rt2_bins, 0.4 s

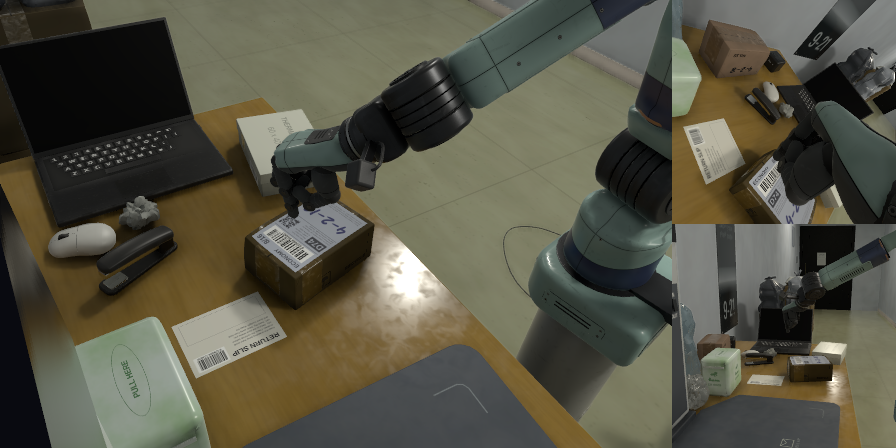R 275 479 234, 15 7 -99, 87 46 17, 0, tips 21 44 80, 18 46 124, 6 44 74, -10 40 66, -22 39 60. Camera -165 808 712, 54 -50 -67, -65 -76 4

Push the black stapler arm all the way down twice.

0 184 171 104 138 112 180 255 128 128 128 129 128 128 128 128 128 128 128 128 128 128 128
